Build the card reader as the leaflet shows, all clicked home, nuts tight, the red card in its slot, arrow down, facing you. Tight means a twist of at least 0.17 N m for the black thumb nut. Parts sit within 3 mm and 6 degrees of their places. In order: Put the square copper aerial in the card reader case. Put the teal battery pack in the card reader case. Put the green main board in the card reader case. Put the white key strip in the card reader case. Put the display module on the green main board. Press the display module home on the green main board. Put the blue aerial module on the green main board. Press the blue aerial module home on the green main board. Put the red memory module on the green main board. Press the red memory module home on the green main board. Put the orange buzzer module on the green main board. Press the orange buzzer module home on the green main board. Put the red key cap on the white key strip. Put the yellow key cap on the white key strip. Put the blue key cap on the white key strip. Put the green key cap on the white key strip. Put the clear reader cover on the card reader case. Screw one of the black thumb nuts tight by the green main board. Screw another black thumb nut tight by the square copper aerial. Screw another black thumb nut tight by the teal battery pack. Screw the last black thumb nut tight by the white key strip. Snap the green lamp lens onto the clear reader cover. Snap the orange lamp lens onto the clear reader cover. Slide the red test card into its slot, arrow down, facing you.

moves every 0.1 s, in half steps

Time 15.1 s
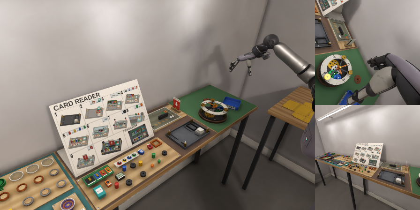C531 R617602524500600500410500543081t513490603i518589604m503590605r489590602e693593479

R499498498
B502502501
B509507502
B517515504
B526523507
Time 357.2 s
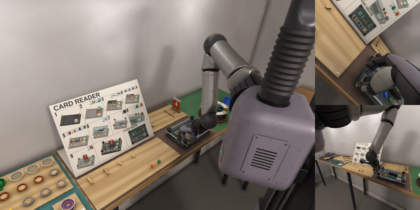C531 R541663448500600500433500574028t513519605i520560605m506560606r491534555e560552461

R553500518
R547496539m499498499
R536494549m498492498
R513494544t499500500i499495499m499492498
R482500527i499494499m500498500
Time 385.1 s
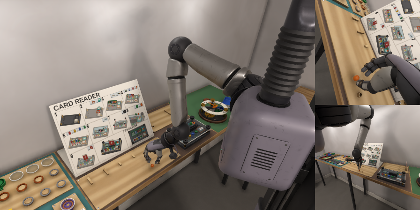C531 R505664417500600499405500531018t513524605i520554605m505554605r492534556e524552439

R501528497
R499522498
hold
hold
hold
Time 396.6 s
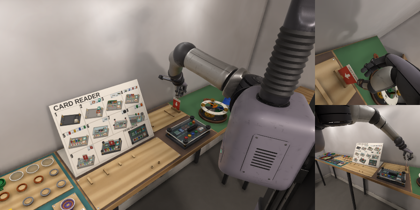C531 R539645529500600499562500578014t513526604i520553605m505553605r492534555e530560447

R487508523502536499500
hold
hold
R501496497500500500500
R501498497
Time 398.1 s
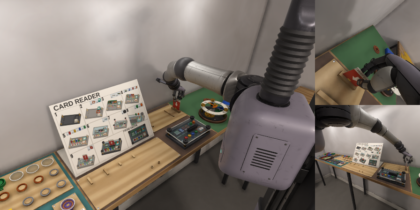C531 R538654531500600499575500567014t513526604i520553605m505553605r492534555e532573450

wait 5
R501496497
hold
hold
hold
R501498497t500504500i500496500m500496500
Rt500505500m500495500
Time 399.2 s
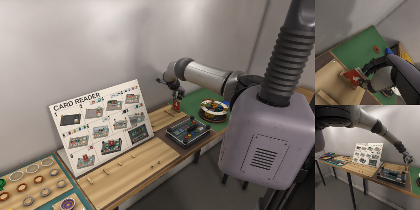C531 R538654532500600500575500567011t513527604i520551605m505551605r492534555e532573450

Ri500495500m500495500
Rt500504500i500495500m500495500
Rt500504500i500495500m500495500
Rt500504500i500495500m500495500
R501494497t500504500i500496500m500496500
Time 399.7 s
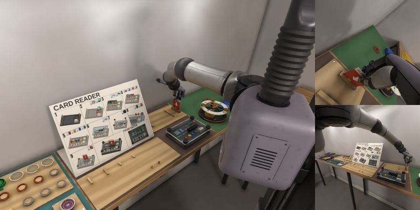C531 R538654532500600500575500567000t513533605i520544606m505544606r492534555e532573450

R501482497t500501499i499499499m500499499
R501466497500498500500t500505498i499498499m500497498r500500499
R501444496500494500500t501509496i499497498m499496497r500500497
R502428489502484499500
R509428472502464499500
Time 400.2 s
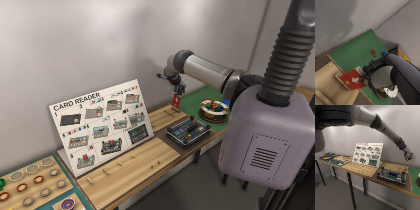C531 R539646531500600500572500569000t513534604i520544605m505543605r492534553e530565449

R516442448502444499500t500507498i499496499r500500498
R524464428501430497500r500500498
R527482417501426497500r500500498
R528494413502424499500
R528498413502424499500r500500498
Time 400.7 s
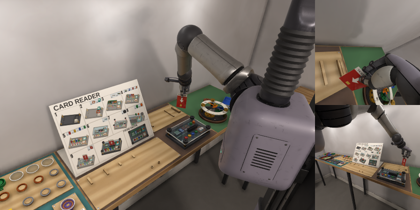C531 R543638518501600502531498595000t513534604i520543605m505543605r492534551e531541443

R528500413502424499500e553436506
R527500411503424501500e554450509
R525500411501424502500r500501498e553462514
R525500411501424502500
R526498413501424502500
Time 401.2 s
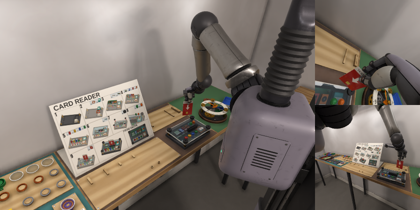C531 R550638497500600504469496595000t513534604i520543605m505543605r492535548e542530444

R528500413501426502500
R526500415501434504500r500501499
R525500418501448502500
R519506432501466502500
R514510449
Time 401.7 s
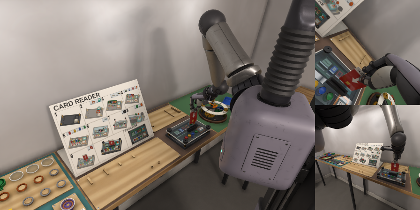C531 R555639482497600504435495575000t513534604i520543605m505543605r492536547e549529447

R509508470
hold
hold
R499500498
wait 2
R501500497502500506500
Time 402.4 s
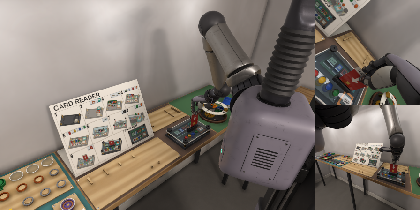C531 R556640478496600504433495574000t513534604i520543605m505543605r492536547e549530448

R501502497504498511500
R501506497
R502510499
R499510498501500502500
R499510498m500497499r500501500
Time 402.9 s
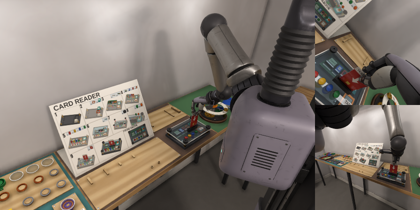C531 R556642478491599505433490573000t513534604i520543605m505543605r492536547e552533451

R499512498
R499516498
R499518498
R499518498
R499516498
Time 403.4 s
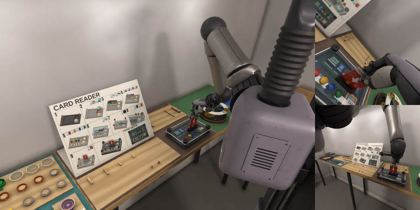C531 R556645478491599505433490573000t513534604i520543605m505544605r492537547e552536453

R499514498
hold
hold
R499500498
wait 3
Rt500505498m500498499
Rt500502500i500499500m500499500
Rt500499500i500501500m500501500
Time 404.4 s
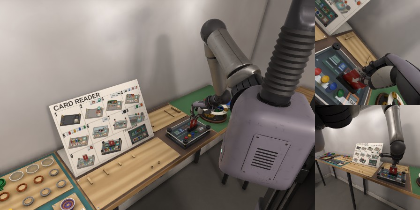C531 R556647478491599505433490573000t513534604i520543605m505544605r492537547e553537454

Rt500498500i500502500m500502500
Rt500497500i500504500m500504500
Rt500496500i500505500m500505500
Rt500494500i500507500m500507500r500499504
Rt500496500r500497505
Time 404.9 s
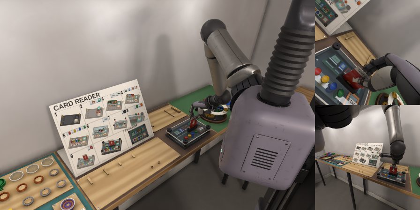C531 R556647478491599505433490573010t512528604i520550605m505550605r492536549e553537454

Rr500498505
Rt500499500r500499505
R499496498
R497484499r500500503
R495468497
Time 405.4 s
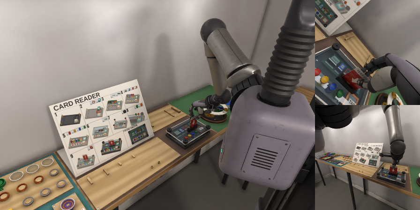C531 R556646478491599505433490573013t512527604i520552605m505553605r492534555e553537454

R490448495
R484436495
R477430493
R470430493
R470440493
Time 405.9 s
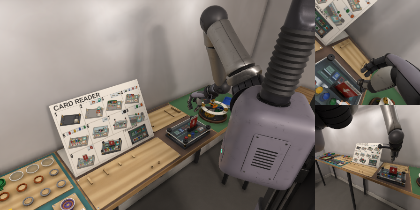C531 R551633477491599505433490573013t512527604i520552605m505553605r492534555e549526445

R474454492
R484472495
hold
hold
hold
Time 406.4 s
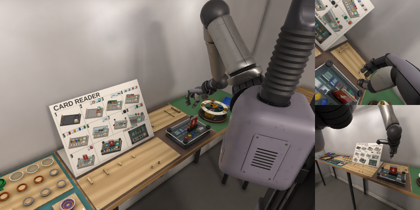C531 R549628477491599505433490573013t512527604i520552605m505553605r492534555e547520439

hold
hold
hold
R499500498
hold
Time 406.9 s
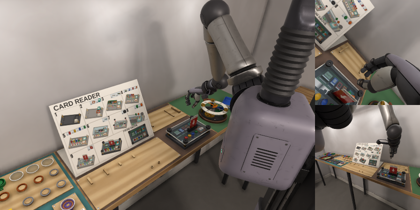C531 R549628477491599505433490573013t512527604i520552605m505553605r492534555e547520439

hold
hold
hold
hold
hold
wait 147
done
